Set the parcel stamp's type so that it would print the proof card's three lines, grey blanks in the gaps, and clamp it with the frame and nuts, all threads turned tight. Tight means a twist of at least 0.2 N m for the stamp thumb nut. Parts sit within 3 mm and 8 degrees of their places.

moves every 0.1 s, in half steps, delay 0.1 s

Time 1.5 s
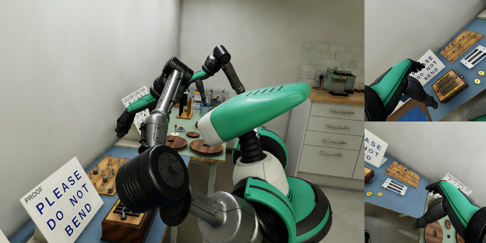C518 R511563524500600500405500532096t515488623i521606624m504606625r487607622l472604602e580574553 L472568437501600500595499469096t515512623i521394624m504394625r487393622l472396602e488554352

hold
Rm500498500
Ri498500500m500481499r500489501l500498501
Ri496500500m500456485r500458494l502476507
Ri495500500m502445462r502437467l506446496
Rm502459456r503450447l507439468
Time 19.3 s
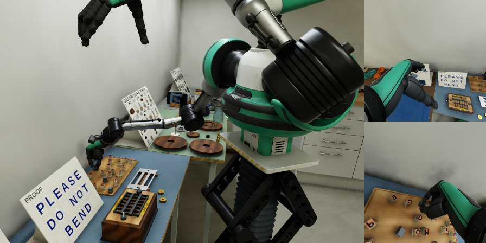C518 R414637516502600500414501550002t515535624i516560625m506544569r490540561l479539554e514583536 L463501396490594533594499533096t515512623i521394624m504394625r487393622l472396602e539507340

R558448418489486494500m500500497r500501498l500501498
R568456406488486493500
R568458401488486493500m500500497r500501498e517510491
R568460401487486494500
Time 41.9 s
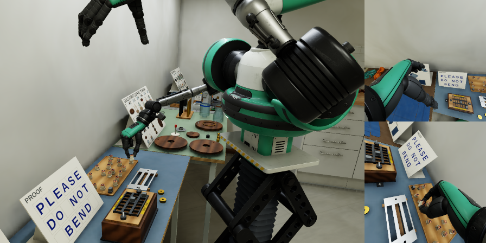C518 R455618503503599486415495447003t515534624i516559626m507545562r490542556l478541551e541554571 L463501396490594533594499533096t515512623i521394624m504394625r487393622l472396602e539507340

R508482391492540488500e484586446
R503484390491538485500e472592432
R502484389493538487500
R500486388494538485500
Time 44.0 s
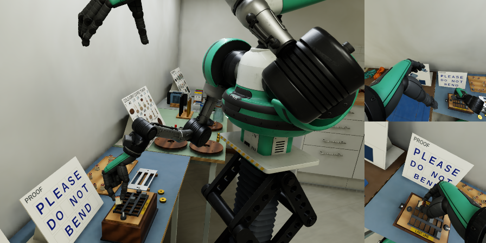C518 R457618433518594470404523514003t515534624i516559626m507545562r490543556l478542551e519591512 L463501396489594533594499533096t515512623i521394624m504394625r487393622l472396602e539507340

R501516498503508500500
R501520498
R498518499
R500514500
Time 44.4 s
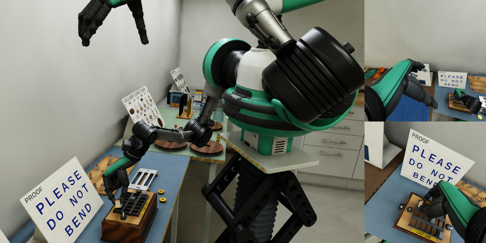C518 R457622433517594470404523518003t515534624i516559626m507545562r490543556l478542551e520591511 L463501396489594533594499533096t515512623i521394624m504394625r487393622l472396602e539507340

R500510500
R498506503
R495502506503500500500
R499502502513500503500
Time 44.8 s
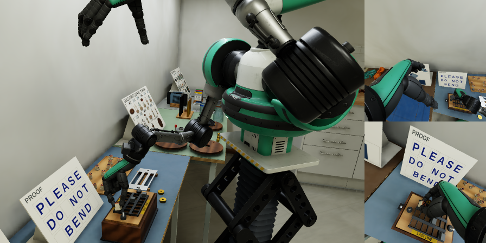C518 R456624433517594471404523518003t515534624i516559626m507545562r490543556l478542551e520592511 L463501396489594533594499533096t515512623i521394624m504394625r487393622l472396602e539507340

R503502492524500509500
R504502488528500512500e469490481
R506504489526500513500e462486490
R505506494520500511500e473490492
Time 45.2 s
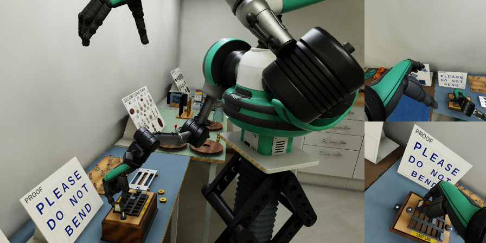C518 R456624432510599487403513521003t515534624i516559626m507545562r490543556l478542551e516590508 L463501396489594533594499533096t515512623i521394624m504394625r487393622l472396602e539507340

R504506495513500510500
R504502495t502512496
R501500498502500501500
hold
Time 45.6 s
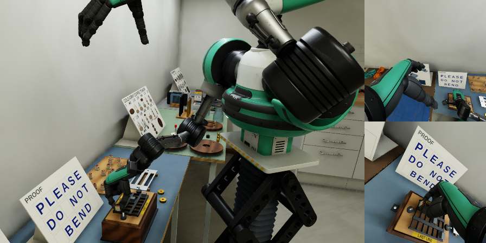C518 R457625432505600495402506521003t515534624i516559626m507545562r490543556l478542551e513589506 L463501396489594533594499533096t515512623i521394624m504394625r487393622l472396602e539507340

hold
Rt501509498i501491497
Rt500503499i500497499
Rt500499500i500501500
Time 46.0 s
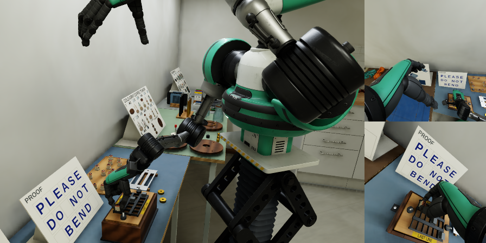C518 R457625432505600495402506521004t515533624i516559626m507545562r490543556l478542551e513589506 L463501396489594533594499533096t515512623i521394624m504394625r487393622l472396602e539507340

Rt500499500i500501500
Rt500498500i500502500
Ri500502500
Rt500496500i499504500
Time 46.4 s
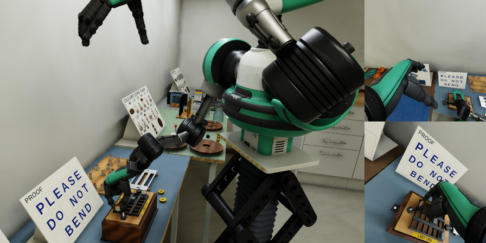C518 R457625431505600495402506521007t515531625i516561626m507545562r490543556l478542551e513589506 L463501396489594533594499533096t515512623i521394624m504394625r487393622l472396602e539507340

R502500501t500498500i499504500m500500502r500499502l500499501
Rm500499507r500496504l501498505
R500500500i500501500m500499505r500499505l500499504
Rm500498505r500499503l501498504
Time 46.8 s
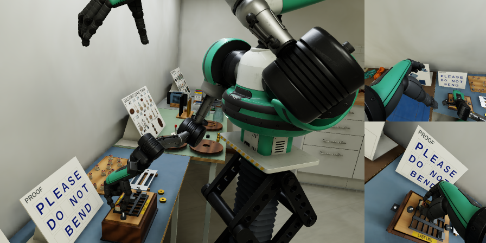C518 R457625432505600495402506521011t515529625i515565626m507544567r490541559l478540553e513589506 L463501396489594533594499533096t515512623i521394624m504394625r487393622l472396602e539507340

Rm500498504r500501504l500499504
Rl501499504
Rm499500502r500501503
R500498500m499501502r500500502
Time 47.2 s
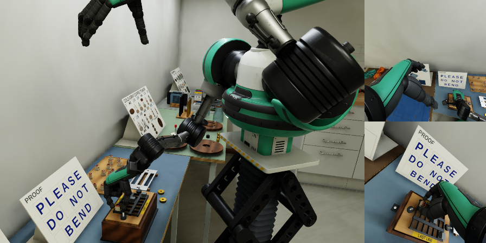C518 R457625432505600495402506521010t515529625i515565626m507541571r490541563l479539558e513589506 L463501396489594533594499533096t515512623i521394624m504394625r487393622l472396602e539507340

Rl500500501
R500494500i500499499r500499501
R500484500m500501502r500499501
R500474503
R492466517502496501500
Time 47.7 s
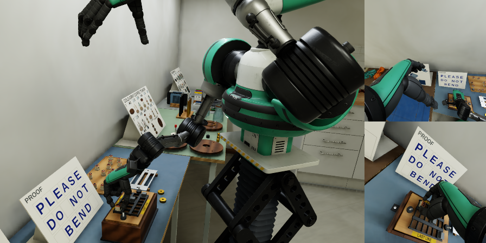C518 R457623432505600495402506521010t515529625i515565625m506543573r490540566l479539560e513589506 L463501396489594533594499533096t515512623i521394624m504394625r487393622l472396602e539507340

R479462537502492501500
R463466563503486502500
R453474585505478507500
R448488597507472508500e487472602
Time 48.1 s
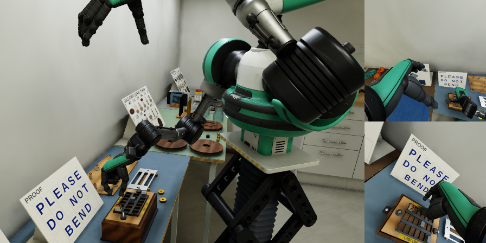C518 R452617439504600496401504516010t515529625i515565625m506543574r490540566l479539560e510588512 L463501396489594533594499533096t515512623i521394624m504394625r487393622l472396602e539507339

R447504599508468506500
R447518596508464506500
R445528592508462506500
R441534586511464506500
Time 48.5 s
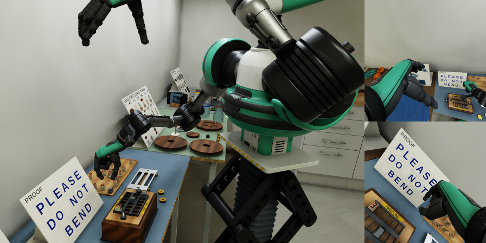C518 R441617460499600502400500492010t515529625i515565625m506543574r490540566l479539560e509581534 L463501396489594533594499533096t515512623i521394624m504394625r487393622l472396602e539507339

R440540582511464506500
R435544579510466503500
R429544576510470503500
R427540570509474502500
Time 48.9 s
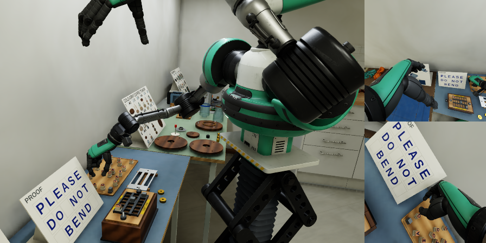C518 R428626478495599509406499465010t515529625i515565625m506543574r490540566l479539560e508572547 L463501396489594533594499533096t515512623i521394624m504394625r487393622l472396602e539507339

R430538565507478501500
R442530554507484501500
R454524542504490501500
R470516528502494501500
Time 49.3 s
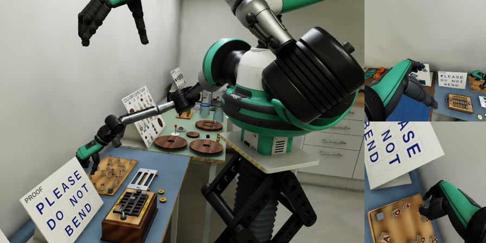C518 R413634493493599514414501450010t515529625i515565625m506543574r490540566l479539560e503567548 L463501396489594533594499534096t515512623i521394624m504394625r487393622l472396602e539507339

R485508516
R494502508
R498500503
R499500502
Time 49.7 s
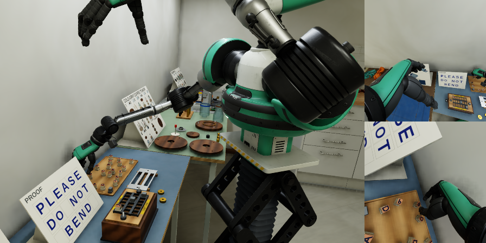C518 R408636497493599515415501447010t515529625i515565625m506543574r490540566l479539560e501566547 L463501396489594533594499533096t515512623i521394624m504394625r487393622l472396602e539507340

hold
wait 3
R502508497501498498500
R502518497501496498500
R501522496500496500500
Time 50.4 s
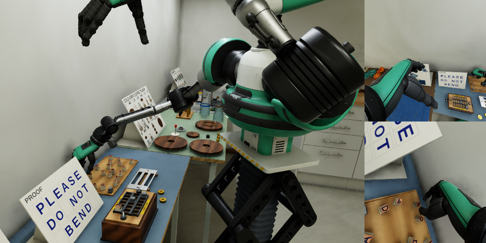C518 R408637497493599515415502447010t515529625i515565625m506543574r490540566l479539560e501567546 L463501396489594533594499533096t515512623i521394624m504394625r487393622l472396602e539507340

R501524498
R501520498
R502514501t500503500i500499500
R500506500t500506500i500496500
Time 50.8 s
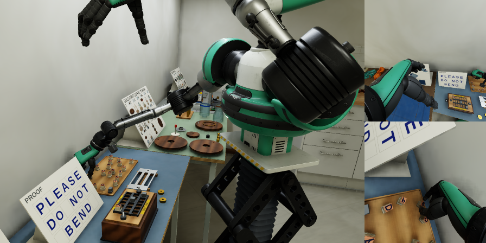C518 R409642497493599515416502445010t515529625i515565625m506543574r490540566l479539560e501568545 L463501396490594533594499533096t515512623i521394624m504394625r487393622l472396602e539507340

hold
Rt500505500i500496500
hold
Rt501504499i501496499
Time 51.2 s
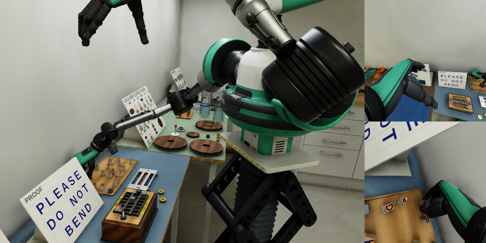C518 R409643497493599515416502445004t515534625i515562626m506543574r490540566l479539560e501569544 L463501396489594533594499533096t515512623i521394624m504394625r487393622l472396602e539507340

Rt501508497i501492497m500500497r500500498l500501498
Rt502511496i502489496r500500497l501500497
R500498500t501511496m500500497l501501497
R500486500t501512496m500500497r500500497l501501497
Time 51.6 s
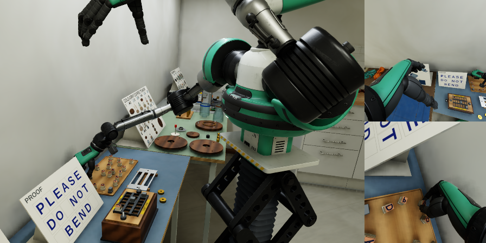C518 R409643497493599515416502445002t515535624i516560625m506543572r490540563l479539557e501569544 L463501396489594533594499533096t515512623i521394624m504394625r487393622l472396602e539507340

R501470498m500500497r500500497
R511450493498504499500t501511497m500500497l500500498
R522436485495512496500m500500497r500500497l500500498e508480529
R549436465491520495500
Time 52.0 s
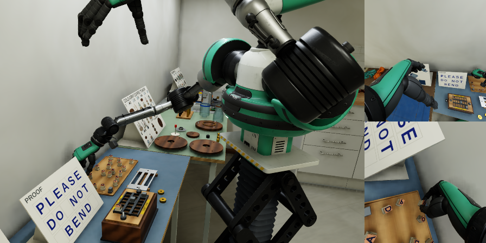C518 R411633495494599514414502449002t515535624i516561625m506544568r490540560l479540554e501566548 L463501396490594533594499533096t515512623i521394624m504394625r487393622l472396602e539507340

R572448448489526491500m500500497r500501497l500501498
R583456438487528490500
R584458436487528490500m500500497l500501498
R587460436489528488500m500501498r499501499
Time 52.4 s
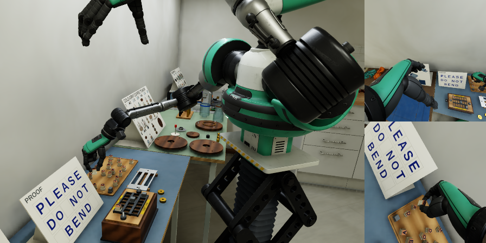C518 R425624484500600506406502465002t515535624i516561625m506544565r491541557l479541552e505566551 L463501396490594533594499533096t515512623i521394624m504394625r487393622l472396602e539507340

R588464435490528487500
R588470435493528487500
R589480433493528487500m500501499r500501499
R592488430493528487500
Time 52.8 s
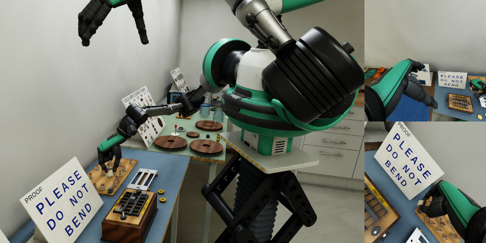C518 R444616470508600499401508485002t515535624i516561625m506545563r490542557l478541551e509572548 L463501396490594533594499533096t515512623i521394624m504394625r487393622l472396602e539507340

R592496430493528487500
R586500433494526485500
R579502440494524485500e514534444
R564506451496520489500
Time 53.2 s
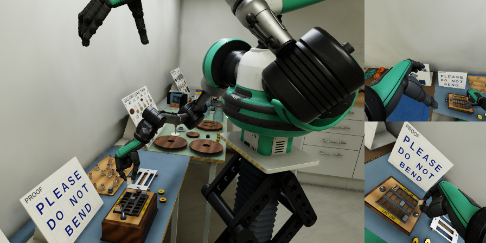C518 R465615454517598490402518507003t515535624i516561625m506545562r490542556l478541551e513583534 L463501396490594533594499533096t515512623i521394624m504394625r487393622l472396602e539507340

R550510463496514492500
R530514478499508494500
R513514490500504497500
R504508495
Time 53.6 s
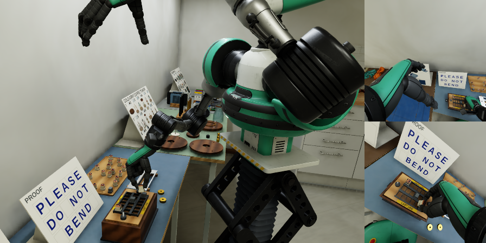C518 R473617448520597487403522514003t515535624i516561625m506545562r490542556l478541551e516586529 L463501396489594533594499533096t515512623i521394624m504394625r487393622l472396602e539507339

R501504498
hold
hold
hold
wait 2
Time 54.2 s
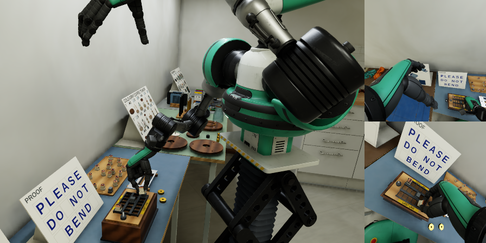C518 R473618448520597487404522514003t515535624i516561625m506545562r490542556l478541551e516586529 L463501396489594533594499533096t515512623i521394624m504394625r487393622l472396602e539507339

R502510501501504498500
R503518500503506500500
R501520498
R500518500
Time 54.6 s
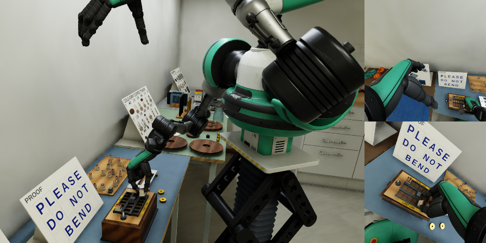C518 R473621448520597487404522517003t515535624i516561625m506545562r490542556l478541551e517587528 L463501396489594533594499533096t515512623i521394624m504394625r487393622l472396602e539507339

R500516500
R500510500
R498506503
R497502508503502500500
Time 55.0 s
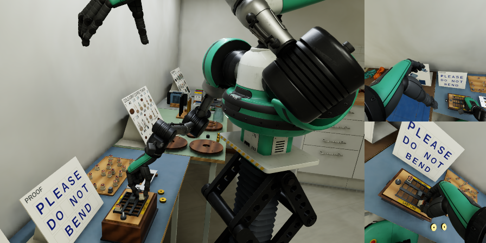C518 R473623448520597487404522517003t515535624i516561625m506545562r490542556l478541551e518587528 L463501396489594533594499533096t515512623i521394624m504394625r487393622l472396602e539507339

R499502502513500503500
R501502493525500510500
R503504490528500512500
R503508490526500513500
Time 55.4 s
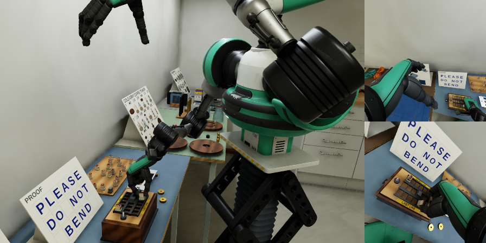C518 R473624448515599502403514520003t515535624i516560625m506545562r490542556l478541551e515588523 L463501396489594533594499534096t515512623i521394624m504394625r487393622l472396602e539507339

R503508492520500511500
R504506495513500510500
hold
R500502500502500501500
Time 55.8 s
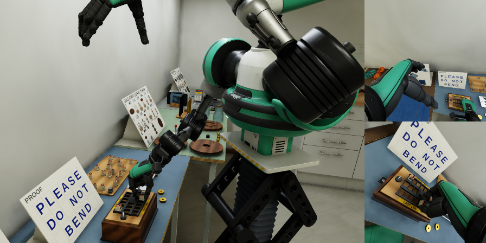C518 R474625447508599512402505521003t515535624i516560625m506545562r490542556l478541551e514588519 L463501396489594533594499533096t515512623i521394624m504394625r487393622l472396602e539507339

hold
hold
Rt501506498i500495499
Rt500501500i500500501
Rt500499500i500501500
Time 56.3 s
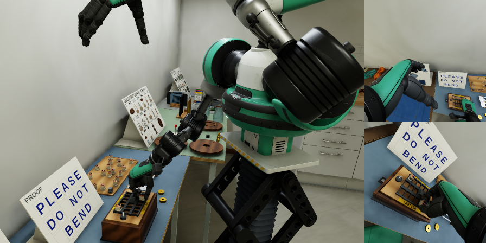C518 R474625447508599512402505521003t515535624i516560625m506545562r490542556l478541551e514588518 L463501396489594533594499533096t515512623i521394624m504394625r487393622l472396602e539507339

Rt500499500i500502500
Rt500498500i500503500
Ri500503500
hold
